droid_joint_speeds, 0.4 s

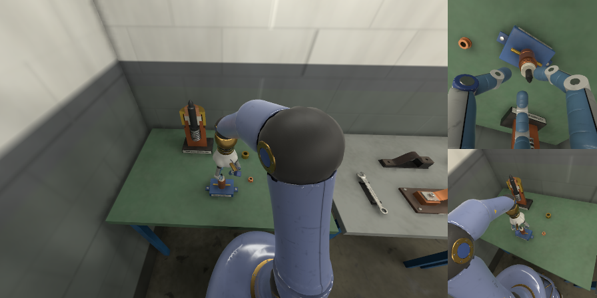R joints -36 17 -14 115 6 46 -71, 434 171 138, 5 3 -100, 0 100 3, 36, tips 0 -26 147, 23 13 147, -23 13 147. Torso joints 550. Base. Camera 20 155 724, 68 3 -73, 4 -100 0

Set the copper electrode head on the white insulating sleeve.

[0.38, 0.15, -0.05, -0.06, 0.07, -0.03, -0.47, 0.75, 0.000, 0.000, 0.000, 0.000, 0.000, 0.000, 0.000, 0.000, 0.000, 0.000, 0.000, 0.000, 0.000]
